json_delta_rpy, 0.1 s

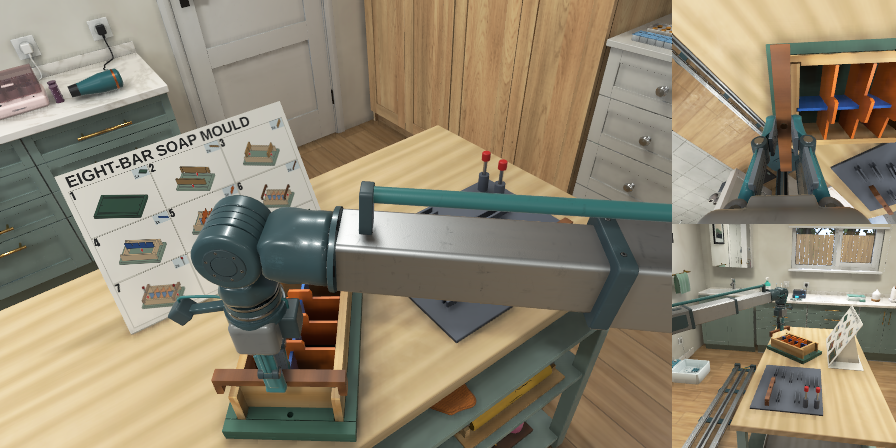R 738 -563 128, 0 0 -100, -58 -81 0, 17. Base. Camera 810 -191 657, -35 -70 -63, -85 52 -10

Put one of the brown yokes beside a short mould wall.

{"arm": {"position": {"x": -0.2, "y": -0.1, "z": -4.9}, "grip": 0.00}}
